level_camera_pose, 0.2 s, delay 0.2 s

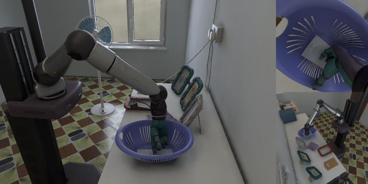R 66 573 593, 4 50 -86, -2 86 50, 65, tips 11 -26 117, 21 65 125, 6 44 74, -10 40 66, -21 39 60. Camera 617, -1 45 89, 100 2 0
R517643398504550414498586550065t500500500i500500500m500500500r500500500l500500500

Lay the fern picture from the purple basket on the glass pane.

R517644395504550414498586550065t500499500
